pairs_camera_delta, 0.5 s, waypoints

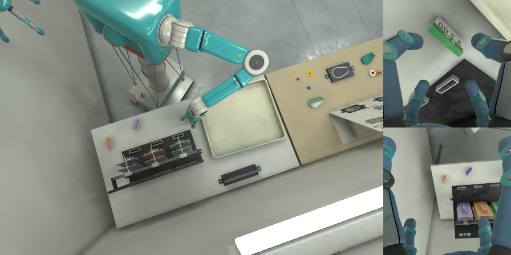R -505 -320 634, -1 15 99, 85 52 -7, 126, tips 0 -73 123, 72 0 123, 0 72 123, -72 0 123. L -3 -50 1145, -17 19 97, 97 -16 20, 71, tips 0 43 123, 42 0 123, 0 -42 123, -42 0 123. Base. Camera 1201, 0 -15 -99

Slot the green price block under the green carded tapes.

R: position x=+0 y=+0 z=+0 | L: position x=-1 y=-3 z=+38 rotation rx=+0.0 ry=+0.2 rz=-1.3 thumb thumb_x=+0 thumb_y=+0 thumb_z=+0 index index_x=+0 index_y=+0 index_z=+0 middle middle_x=+0 middle_y=+0 middle_z=+0 ring ring_x=+0 ring_y=+0 ring_z=+0 | base forward=+0 left=+0 turn_left=+0.0
